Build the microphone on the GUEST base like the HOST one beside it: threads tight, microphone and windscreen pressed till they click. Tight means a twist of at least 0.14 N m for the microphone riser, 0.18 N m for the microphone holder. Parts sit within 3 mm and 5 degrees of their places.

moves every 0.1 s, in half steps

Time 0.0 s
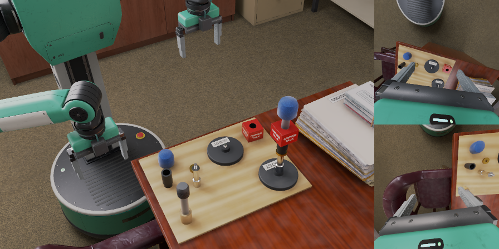C544 R434700417499600501587500550110e344663429 L499678510500600500587500550110e543637591

R498498501 L498498501500500500460
R494498499 L496506488500498500500
R486498495 L494518469500496500500
R464500482 L492532443500492500500
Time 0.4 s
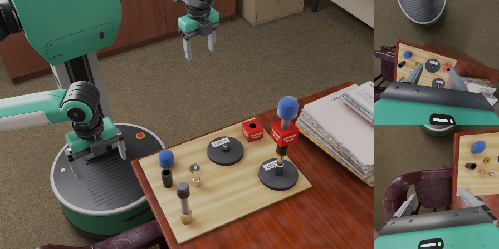C544 R433700416499600501586500550110e343663429 L498681506500600500586500552070e543637588

R438500464 L489544423500490500500
R424498457 L487552410499488498500
R428498462 L485554408499488498500
R445498471 L487556410499488498500e481512409
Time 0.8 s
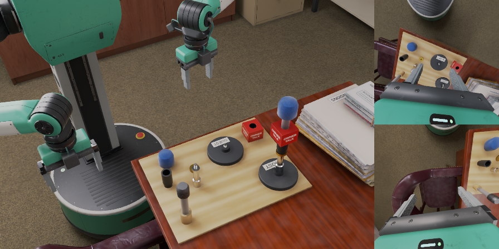C544 R419700408500600501587500550110e330663429 L496691488500600500581500558070e541639570

R468498484 L491556412499488498500e479512416
R485498494 L492558410498488501500
R494498499 L491560412498488501500
L489560410499488498500
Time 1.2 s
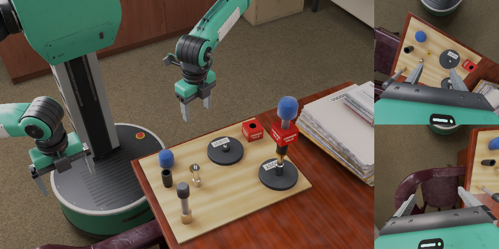C544 R415700406500600501587500550110e327663429 L494706466500600501575500566070e536644551

L489560413499488498500
L489562416497488500500
L491562422497488500500e458530432
L493556438499488498500
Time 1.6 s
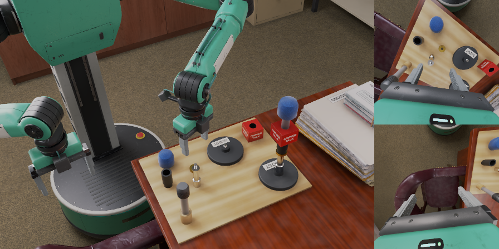C544 R415700406499600501587500550110e326663429 L492719449500600501569500572070e527651535

L496546458499490498500
L497536477497492500500
L500526493
L501518502498498501500
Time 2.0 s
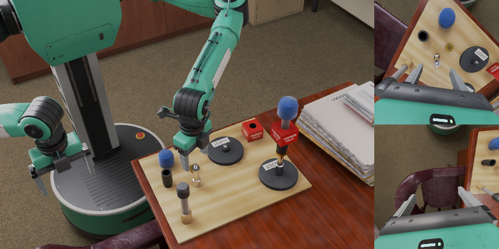C544 R415700406500600501587500550110e326663429 L491728443500600500565500576070e523655529

L500514503500498500500
L501508502
L498504501
hold
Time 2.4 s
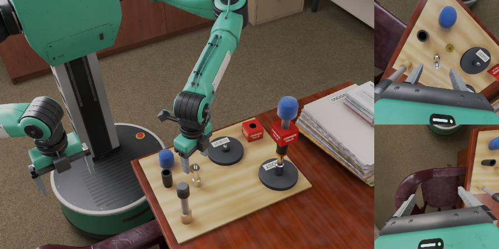C544 R415700406500600501587500550110e326663429 L491730443500600500564500577070e523657529

L500500503
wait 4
L500496503
R499496506
L498496504
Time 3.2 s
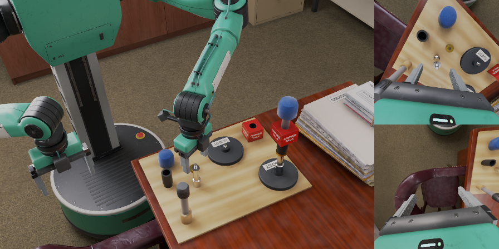C544 R415700406499600501587500550110e326663429 L492730443500600500564500577070e523657529

hold
hold
L501498502
L502506503
L502518503
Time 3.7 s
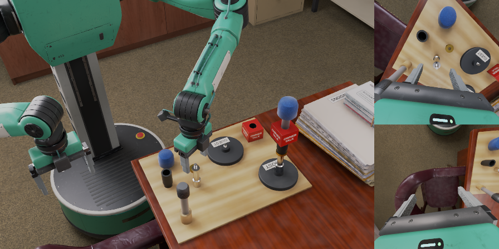C544 R415700406500600501587500550110e326663429 L492730443500600500564500577070e523657529

L501546504
L500568503e490536493
L500568503e488534491
L500554503e490530493
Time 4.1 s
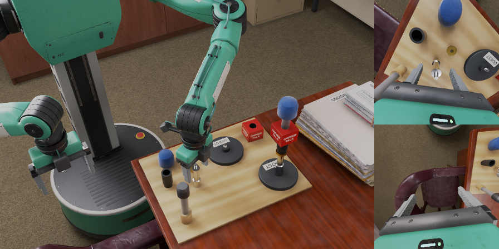C544 R415700406500600501587500550110e326662429 L492741443500600500564500577070e522663528

L497538502e490522490
R500496503499500498500 L500522500e491516492
L501516502e494512495
L500510503e495510496
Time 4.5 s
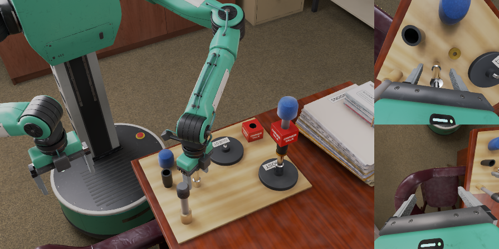C544 R415700406500600500587500550110e326663429 L492750443500600500564500577070e521667528

L500506503
L500504503
hold
hold
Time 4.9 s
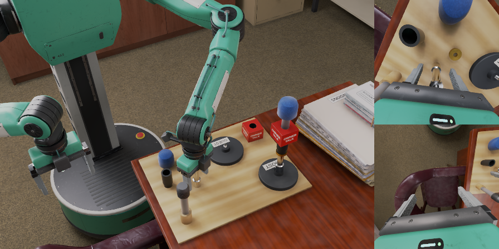C544 R415700406500600501587500550110e326663429 L492751443500600500564500577070e520668528

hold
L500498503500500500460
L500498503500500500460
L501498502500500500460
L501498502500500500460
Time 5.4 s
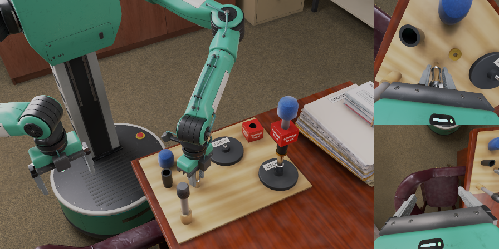C544 R415700406500600501587500550110e326663429 L492751443500600500564500577024e520668528

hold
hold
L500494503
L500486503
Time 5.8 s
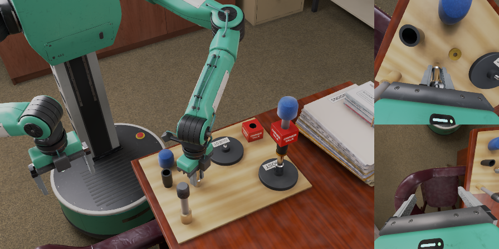C544 R415700406500600501587500550110e326663429 L492751443500600500564500577024e520668528

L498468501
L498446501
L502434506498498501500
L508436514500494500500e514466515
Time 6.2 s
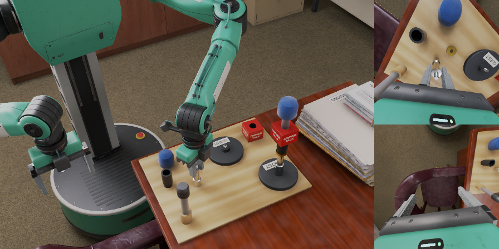C544 R415700406500600501587500550110e326663429 L492739444500600500563500577023e522663529

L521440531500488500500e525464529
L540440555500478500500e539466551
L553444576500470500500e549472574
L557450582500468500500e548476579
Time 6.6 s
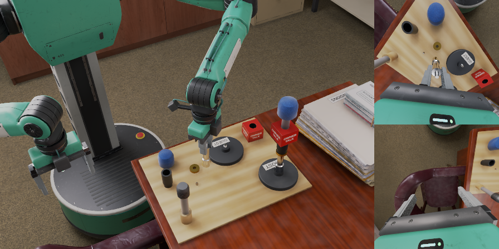C544 R415700406500600501587500550110e326663429 L500728454500600499551500586023e531655541

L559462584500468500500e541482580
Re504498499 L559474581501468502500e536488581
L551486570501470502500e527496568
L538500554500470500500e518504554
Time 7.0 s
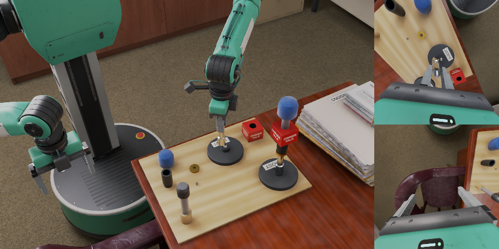C544 R415700406500600500587500550110e326662429 L513723473500600499527501596023e539652559

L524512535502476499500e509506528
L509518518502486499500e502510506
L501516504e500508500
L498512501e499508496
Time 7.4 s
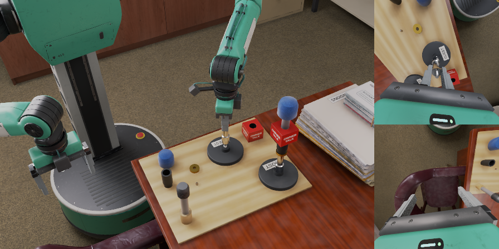C544 R415700406500600500587500550110e326662429 L516727476500600500517500598023e541653564

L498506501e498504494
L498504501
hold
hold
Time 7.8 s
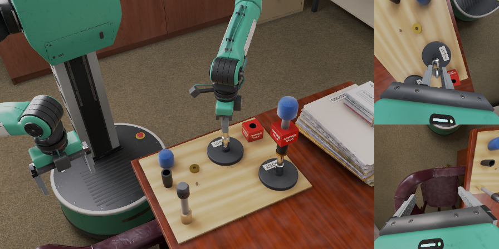C544 R415700406500600500587500550110e326662429 L516728476500600500518500598023e541654564

L498498501
R498498501
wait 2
L498498501503500500500
L498504501504500499500
L497512502504500499500
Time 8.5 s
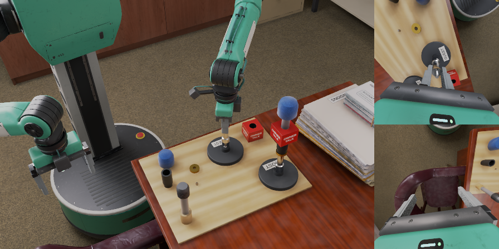C544 R415700406500600500587500550110e326662429 L515729476500600502518498598023e540654563

L497516502504500499500
L500516503
L498510501
L498504501
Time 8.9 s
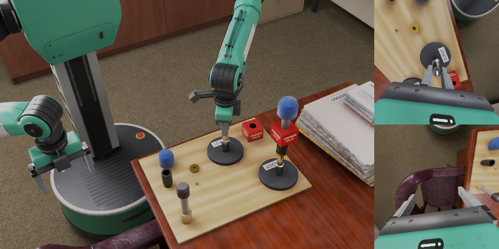C544 R415700406500600500587500550110e326662429 L515732476501600504518496598023e540655561

hold
hold
L500504503500500500523
hold
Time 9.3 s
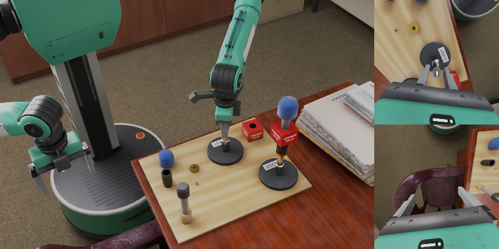C544 R415700406500600500587500550110e326662429 L515733476501600504518496598045e540656561

hold
L498498501
L498500501
L498506501
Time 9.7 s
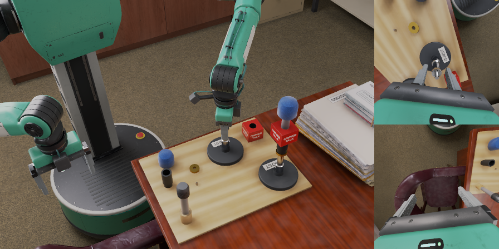C544 R415700406500600500587500550110e326662429 L515733476501600504518496598046e540656561

L498520501497500500500
L498542501496500501500
L498546501496500501500
L500532500494500499500
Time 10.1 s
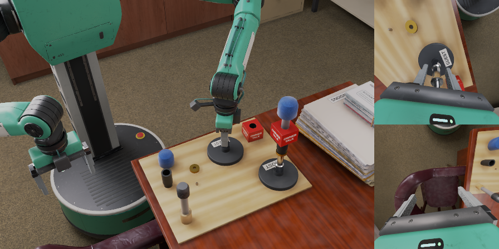C544 R415700406500600500587500550110e326662429 L515741476500600502518498598046e540660561

L498516501496476501500e498506494
L498506501497436500500e498504494
L497498500499408498500
L498498501500400500500e498504494
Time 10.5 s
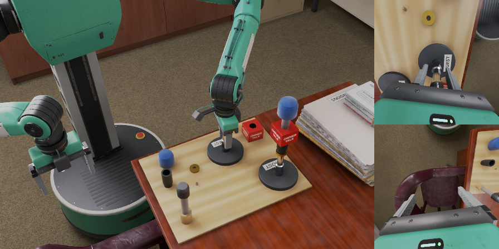C544 R415700406500600500587500550110e326662429 L515743476500600500467500594046e540661562

L500498503500412500500
L498498501500428500500
L498498501500454500500
L498498501499480498500
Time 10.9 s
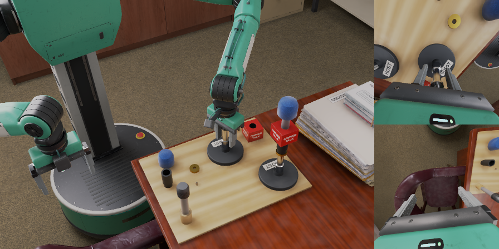C544 R415700406500600500587500550110e326662429 L515743476500600500429500571046e540662562

hold
L500498503500500500500
hold
L498498501500500500466
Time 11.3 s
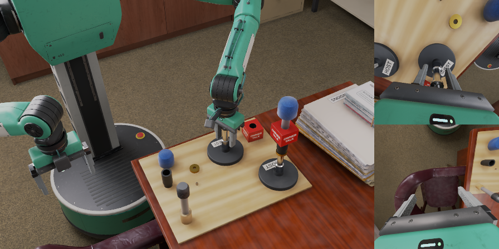C544 R415700406500600500587500550110e326662429 L515743476500600500428500569046e540662562

L498500501
L498500501500526500500
L498500501500570500500e498498494
L498500501500600500500
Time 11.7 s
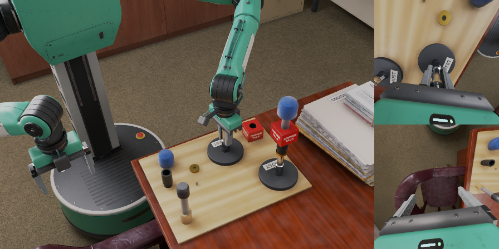C544 R415700406500600500587500550110e326662429 L515743476500600500456500590024e540661562

L498500501500608500500e499494496
L498500501500610500500
L498500501500610500500
L498500501500608500500e498500494
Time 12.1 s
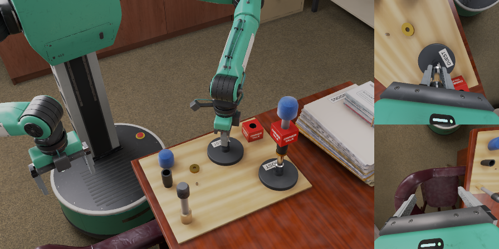C544 R415700406500600500587500550110e326662429 L515743476500600500527500596024e540661562

L498500501500610500500
L498500501500610500500e497496490
L498500501502610499500
L498500501502612499500
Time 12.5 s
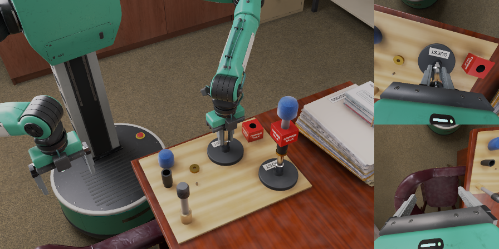C544 R415700406500600500587500550110e326662429 L515743476500600499594500535024e540659561

L498500501502610499500e498500494
L498500501502608499500
L498500501502610499500e497496490
L498500501502610499500
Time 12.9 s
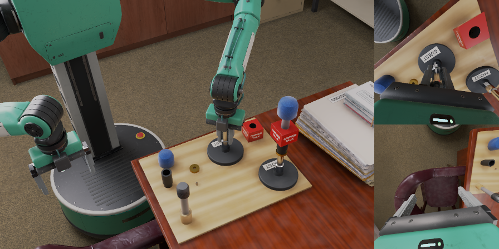C544 R415700406500600500587500550110e326662429 L515743476500600500593500464024e540659561

L498500501502610499500
L498500501500612500500e498500494
L498498501500612500500
L498498501502608499500e497494490
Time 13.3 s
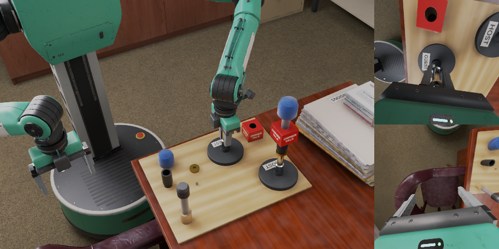C544 R415700406500600500587500550110e326662429 L515743476500600500535500406024e540659561

L498498501500610500500
L498498501500610500500
L498498501500610500500e498498494
L498498501500610500500
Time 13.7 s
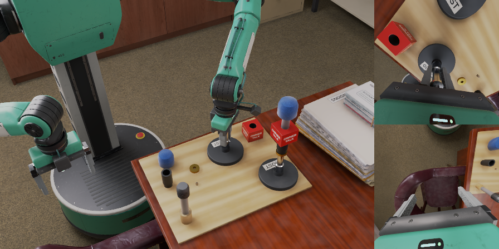C544 R415700406500600500587500550110e326662429 L515743476500600500445500417024e540658561

L498498501500610500500
L498498501500608500500e498498494
L498498501500608500500
L498498501500586500500
